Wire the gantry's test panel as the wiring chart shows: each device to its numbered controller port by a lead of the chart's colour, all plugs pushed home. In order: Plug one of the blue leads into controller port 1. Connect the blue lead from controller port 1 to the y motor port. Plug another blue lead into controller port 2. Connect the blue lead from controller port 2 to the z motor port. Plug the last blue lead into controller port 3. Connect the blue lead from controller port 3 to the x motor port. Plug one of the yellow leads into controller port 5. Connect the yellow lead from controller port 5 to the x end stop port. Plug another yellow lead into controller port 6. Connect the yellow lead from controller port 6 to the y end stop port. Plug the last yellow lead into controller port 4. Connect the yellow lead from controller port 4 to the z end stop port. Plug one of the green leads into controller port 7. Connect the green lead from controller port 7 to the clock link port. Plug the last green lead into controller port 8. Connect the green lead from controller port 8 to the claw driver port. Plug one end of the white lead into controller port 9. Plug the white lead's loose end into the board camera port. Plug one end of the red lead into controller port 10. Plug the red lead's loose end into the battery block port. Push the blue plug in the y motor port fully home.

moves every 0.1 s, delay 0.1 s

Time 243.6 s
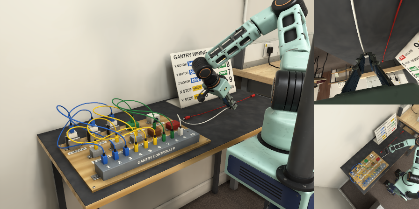C521 R580610533554574540440500580016e612507488

R467442491481500526500e534489472
R461449492480500526500e526505489
R457456492480500527500e517515504
R453466492480500527500e510522514
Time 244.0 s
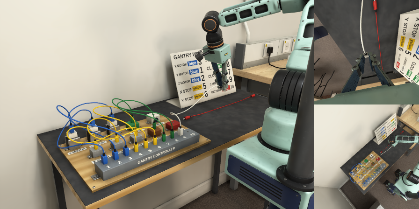C521 R566585528522596516440500580016e627501476

R450473493480500527500e504529521
R447482493480500527500e500536526
R445489493480500527500
R444499493482500525500
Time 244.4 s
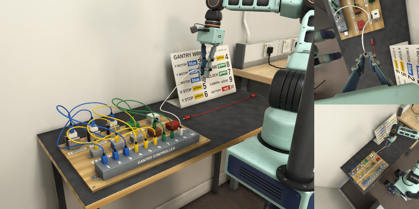C521 R544573524483597485440502580016e629512485

R442508493484501522500
R443517493489501515500e482536524
R443525492493500510500e476531522
R447535492e474525518
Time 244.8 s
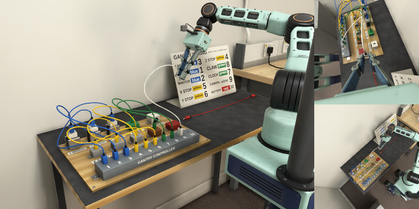C521 R520575521456582463440503580016e623529496

R454543493
R465547495
R475546497
R487536499
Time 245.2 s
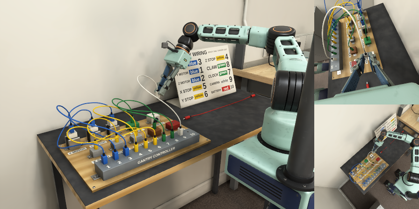C521 R500593517453579460439503579016e611538503

R494527499
R498514500e501510501
hold
hold
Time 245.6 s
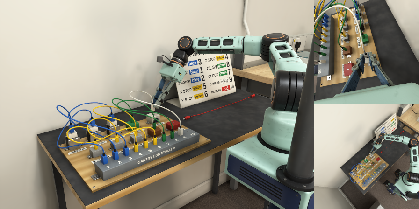C521 R496605517452579461439503580016e609544504

hold
R501504500500500501500
R501507500500500502500
R500507500
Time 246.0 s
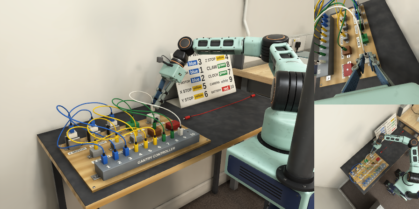C521 R496605517452579461440502580016e609545504

R500506500
R500506500
R500507500
R500506500
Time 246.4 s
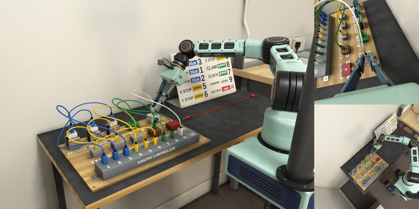C521 R497608517451578461440501580016e610547504

hold
hold
hold
R500507500
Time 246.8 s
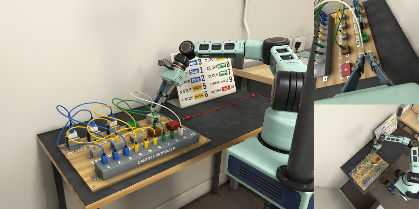C521 R497608517450577461440501580016e610547504

R500510500
R500512500
R499514500
hold
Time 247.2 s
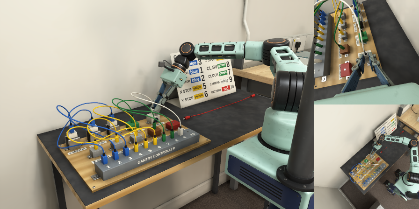C521 R497610517450577461440501580016e610548504

hold
R500505500
R500501500500500498510
R500500500500500499508
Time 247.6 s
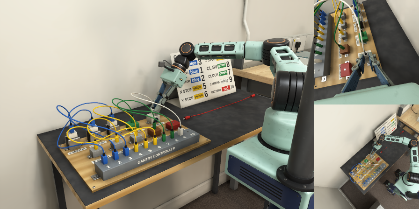C521 R497610517450577461440501580017e610548504

hold
hold
R501498501
R506491505500501500500
